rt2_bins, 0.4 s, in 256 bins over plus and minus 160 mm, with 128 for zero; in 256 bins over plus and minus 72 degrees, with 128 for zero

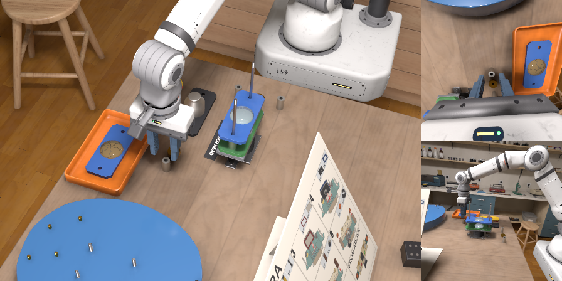R 616 -175 62, 1 1 -100, -3 -100 -1, 32. Camera 1325 142 1011, -61 -19 -76, -32 95 2

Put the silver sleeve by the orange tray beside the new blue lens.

0 129 128 125 128 128 128 180
